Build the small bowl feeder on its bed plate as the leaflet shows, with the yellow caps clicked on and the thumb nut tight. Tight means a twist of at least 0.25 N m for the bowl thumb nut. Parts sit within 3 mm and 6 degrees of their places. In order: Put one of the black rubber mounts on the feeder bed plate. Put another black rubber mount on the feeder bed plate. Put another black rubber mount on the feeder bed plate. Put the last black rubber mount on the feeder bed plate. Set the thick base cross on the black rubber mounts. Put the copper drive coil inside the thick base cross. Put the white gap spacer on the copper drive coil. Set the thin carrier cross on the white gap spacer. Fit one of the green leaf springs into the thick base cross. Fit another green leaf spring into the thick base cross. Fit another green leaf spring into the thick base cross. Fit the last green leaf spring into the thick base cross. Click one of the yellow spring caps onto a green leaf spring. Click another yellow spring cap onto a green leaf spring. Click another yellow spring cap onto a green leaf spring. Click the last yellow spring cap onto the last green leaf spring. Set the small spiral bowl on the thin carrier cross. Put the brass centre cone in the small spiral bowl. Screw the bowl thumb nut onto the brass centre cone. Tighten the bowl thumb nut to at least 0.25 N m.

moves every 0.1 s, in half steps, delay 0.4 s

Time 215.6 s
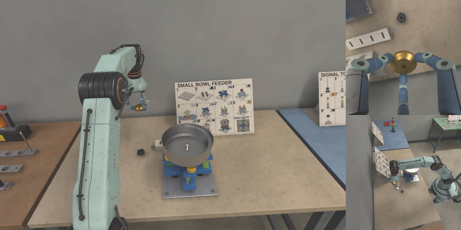C533 R454620458500600500426500567047t500469646i528516646m473515646e450558373

R580498426
R580498424
R580498426
R580498426498500498500
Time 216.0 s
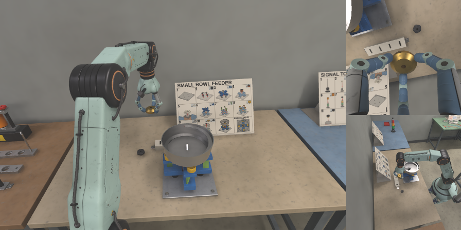C533 R471616443499600500426499567047t500469646i528516646m473515646e454548359

R578498426
R578500426
R572516433
R562534446
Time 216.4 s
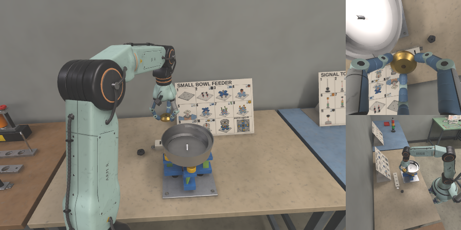C533 R488616426499600500426499567047t500469646i528516646m473515646e456542347

R536540468
R514538488
R502524498
R500508500
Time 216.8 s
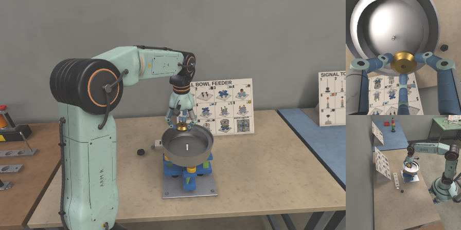C533 R504619411499600500426499567047t500469646i528516646m473515646e457539340

hold
hold
R498504489
R498510477
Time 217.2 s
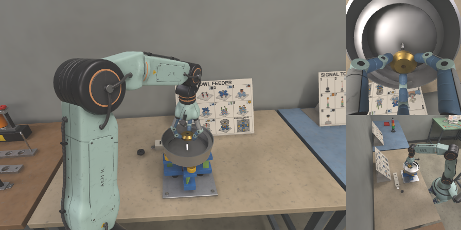C533 R507626408500600500426500567047t500469646i528516646m473515646e458539340

R498510473
R498508477
R498504486
R499502494
R500506500
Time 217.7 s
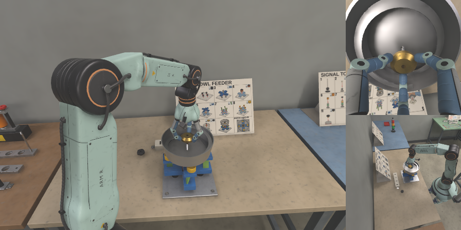C533 R507627406500600500426500567047t500469646i528516646m473515646e457539339

R500514502
R500522500
R500526500
R500528500
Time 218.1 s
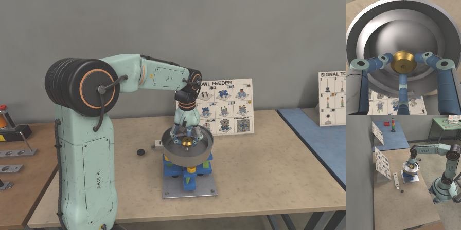C533 R506628402500600500426500567047t500469646i528516646m473515646e456538337

R500528500
R500518500
hold
hold
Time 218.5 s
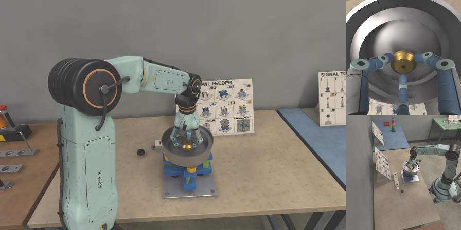C533 R506633402500600500426500567047t500469646i528516646m473515646e457539338

hold
R502500500t500507498i492494497m509494497
Rt500502499i497498499m503498499
R500500500t500499500i501501500m499501500
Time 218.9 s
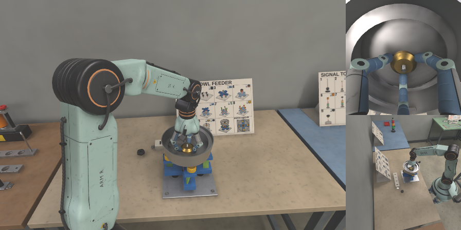C533 R506637402500600500426500567047t500469646i528516646m473515646e457539340

Rt500497500i502502500m497502500
Rt500495500i504502500m496502500
Rt500491500i508505500m492505500
Ri509505500m494504500
Rt500496500i508505500
R500498500i506503500
R500478500i502501500
R498454500i498499500
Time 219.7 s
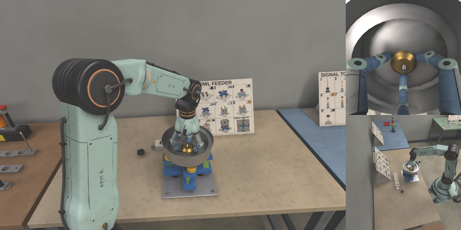C533 R506637402500600500426500567058t500462646i532519646m468518646e458539340

R489430504500498500500i496498500
R478414512500494500500
R457418527500488500500
R436438540500482500500
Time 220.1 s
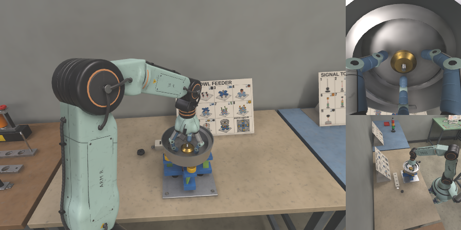C533 R507635402500600500426500567070t500458646i540523646m464521646e457539339

R421462549500478500500
R412484554500478502500
R409496556500478502500
R409500558500476502500
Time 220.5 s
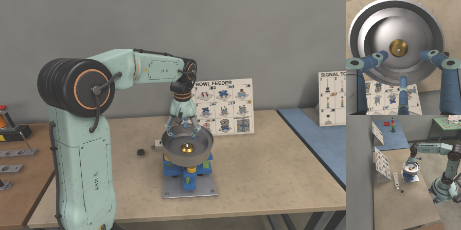C533 R502619405500600500423500564067t500458646i537521646m464521646e454537335

R409500558500476502500
R409502558502476502500
R409510556502476502500
R416522553500476502500
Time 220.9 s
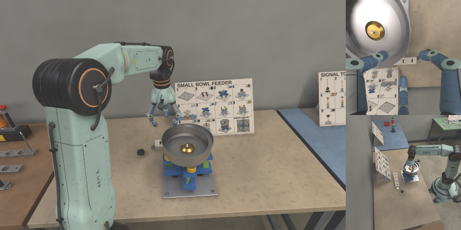C533 R483613417501600500414501550067t500458646i537521646m464521646e452538337

R425542546500480502500
R443560537502486502500
R461576526502490500500
R479584515502494500500
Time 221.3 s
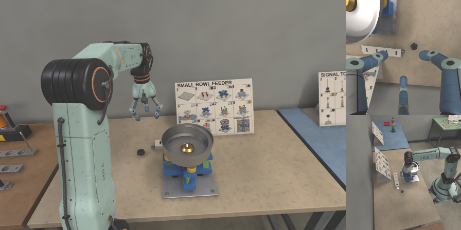C533 R464614429501600500406501534067t500458646i537521646m464521646e451540344

R493586505
R498588502
R500586500
R500586500
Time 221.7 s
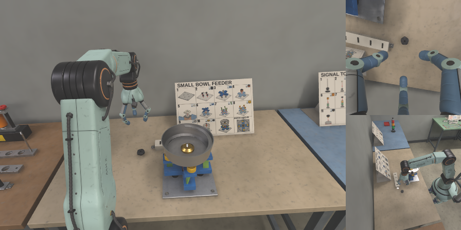C533 R451626437501600499403501522067t500458646i536521646m464521646e449544353

R502584500
R502580500
R500566500
R500548500
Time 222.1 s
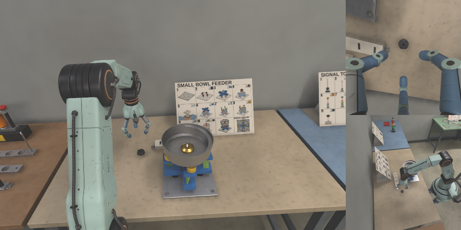C533 R450645438500600500402500521067t500458646i536521646m464521646e449548358

R500524500
hold
hold
R498522500t500505500i496498500m504497500
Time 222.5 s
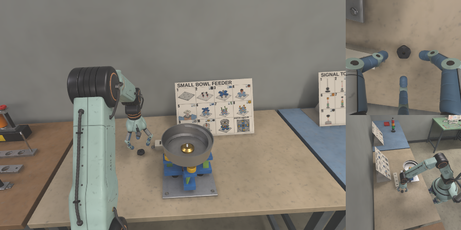C533 R450662438500600500402500521067t500458646i536521646m464521646e449552365

R498544500500498500500
R498548502t500505500i496498500
R500540502i497498500m503498500
R500524498t500509498i488493497m512493497
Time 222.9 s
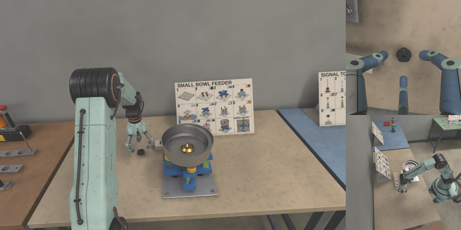C533 R450665438500600500402500521067t500458646i536521646m464521646e449553366

Rt500503499i497498499m504498499
R500500500t500498501i502501501m498501501
hold
Rt500497501
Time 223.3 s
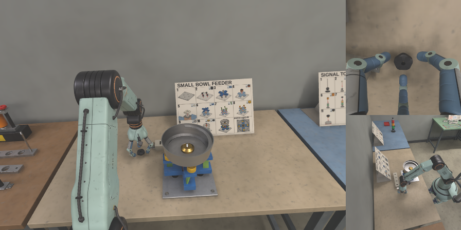C533 R449674438500600500402500521057t500464646i532519646m468518646e449557371

Ri501500500
Rt500505500i496497500m505498500
hold
Rt500505500i496498500m505497500
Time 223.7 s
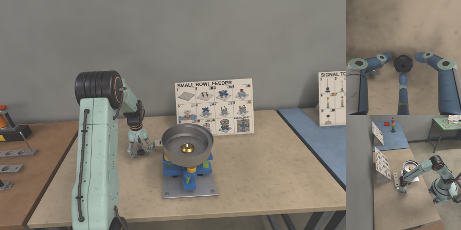C533 R450675438500600500402500521053t500465647i530518646m470517646e449557371

Rt500505500i496498500m505497500
Rt500505500i496498500m505497500
Rt500505500i496498500m505497500
Rt500505500i496497500m505497500
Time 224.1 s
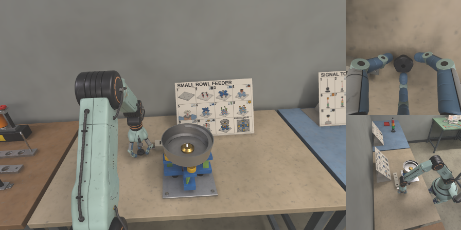C533 R450675438500600500402500521046t500469647i528516647m473516647e449557371

Rt500501500i496497500m501499500
Rt500506498i494496498m507495497
Rt500517493i481489490m521488489
Rt500522490i475486486m526485485
hold
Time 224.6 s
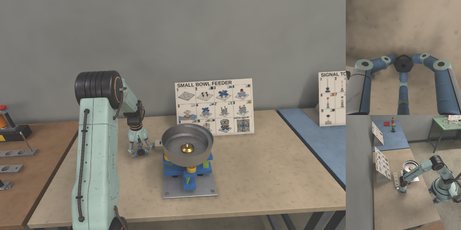C533 R450675438500600500402500521035t500474647i523513647m478513648e449557371

Rt500520490i477487487
Rt500519491
R500486500
R500464500
R500434500
